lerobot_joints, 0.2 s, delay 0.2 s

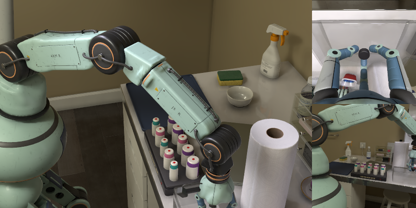R joints 48 58 57 7 60 -113, 424 -492 98, 0 0 -100, 47 88 0, 31, tips 0 -23 147, 20 11 147, -21 11 147. Torso joints 271. Base. Camera 88 -1325 1101, 17 79 -58, 98 -22 0
{"j1.pos": 47.7, "j2.pos": 57.5, "j3.pos": 57.5, "j4.pos": 6.8, "j5.pos": 59.9, "j6.pos": -112.6, "grip.pos": 22, "thumb_x.pos": 0.0, "thumb_y.pos": -23.2, "thumb_z.pos": 146.6, "index_x.pos": 20.2, "index_y.pos": 11.5, "index_z.pos": 146.7, "middle_x.pos": -20.7, "middle_y.pos": 11.4, "middle_z.pos": 146.6, "t1.pos": 271.1, "forward.pos": 0.0, "left.pos": 0.0, "turn_left.pos": 0.0}

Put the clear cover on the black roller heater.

{"j1.pos": 47.7, "j2.pos": 57.6, "j3.pos": 57.6, "j4.pos": 6.8, "j5.pos": 59.6, "j6.pos": -112.6, "grip.pos": 7, "thumb_x.pos": 0.0, "thumb_y.pos": -12.4, "thumb_z.pos": 143.2, "index_x.pos": 6.7, "index_y.pos": 4.1, "index_z.pos": 142.2, "middle_x.pos": -7.3, "middle_y.pos": 4.6, "middle_z.pos": 142.1, "t1.pos": 271.1, "forward.pos": -0.1, "left.pos": 0.0, "turn_left.pos": 0.0}
